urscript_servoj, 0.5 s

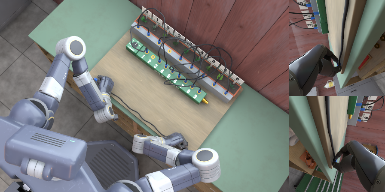R joints 25 84 -136 116 31 -110 89, 388 -274 25, 1 -81 -58, 100 1 1, 0, tips 15 37 124, 16 59 125, 7 44 66, -10 40 58, -21 40 52. L joints 18 84 -134 114 39 -112 93, 382 246 25, -1 81 -58, -100 -1 -1, 0, tips 15 -37 124, 16 -59 126, 7 -44 65, -10 -41 58, -21 -40 52. Torso joints 586. Base. Camera 170 -211 1363, 21 17 -96, 64 -77 1
servoj([0.4430, 1.4658, -2.3766, 2.0262, 0.5457, -1.9199, 1.5475]) # right
rq_move(255) # right
set_thumb([0.015, 0.037, 0.124]) # right
set_index([0.016, 0.059, 0.125]) # right
set_middle([0.007, 0.044, 0.066]) # right
set_ring([-0.010, 0.040, 0.058]) # right
set_little([-0.021, 0.040, 0.052]) # right
servoj([0.3078, 1.4640, -2.3468, 1.9896, 0.6761, -1.9603, 1.6246]) # left
rq_move(255) # left
set_thumb([0.015, -0.037, 0.124]) # left
set_index([0.016, -0.059, 0.126]) # left
set_middle([0.007, -0.044, 0.065]) # left
set_ring([-0.010, -0.041, 0.058]) # left
set_little([-0.021, -0.040, 0.052]) # left
set_torso([0.586])
set_base([0.000, 0.000, 0.0000])

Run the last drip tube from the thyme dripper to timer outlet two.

servoj([0.4802, 1.5308, -2.2826, 2.1121, 0.5929, -1.9184, 1.5114]) # right
set_thumb([0.016, 0.045, 0.121]) # right
set_index([0.017, 0.049, 0.122]) # right
set_middle([0.007, 0.045, 0.062]) # right
set_ring([-0.010, 0.042, 0.056]) # right
set_little([-0.022, 0.042, 0.051]) # right
servoj([0.3829, 1.5104, -2.2605, 2.0826, 0.6720, -1.9634, 1.5725]) # left
set_thumb([0.016, -0.047, 0.121]) # left
set_index([0.018, -0.046, 0.121]) # left
set_middle([0.007, -0.045, 0.062]) # left
set_ring([-0.011, -0.042, 0.057]) # left
set_little([-0.021, -0.041, 0.052]) # left
set_base([0.000, 0.000, -0.0001])
